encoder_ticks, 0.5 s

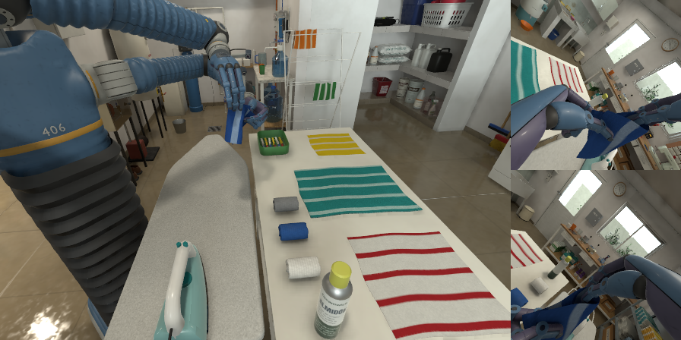R joints 122 -19 -99 86 76 -115 128, 540 350 1286, 34 -22 -91, 77 -50 41, 1, tips 17 33 144, 23 49 142, 6 48 141, -10 80 137. L joints 103 105 -110 133 123 -9 64, 522 402 1229, 34 -94 2, -90 -32 29, 4, tips 16 -21 145, 15 -44 143, 6 -36 80, -9 -31 70. Torso joints 467. Camera 1014 -113 1514, -55 62 -55, 76 65 -3
3440,1828,920,3030,2918,742,3500,1,17,33,144,23,49,142,6,48,141,-10,80,137,3224,3239,801,3559,3443,1949,2771,4,16,-21,145,15,-44,143,6,-36,80,-9,-31,70,467

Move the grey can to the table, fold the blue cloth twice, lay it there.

3440,1828,920,3031,2918,742,3500,0,18,36,143,22,47,140,6,46,140,-10,80,137,3268,3253,768,3547,3478,1923,2730,0,15,-31,145,17,-32,138,7,-36,74,-9,-32,64,467
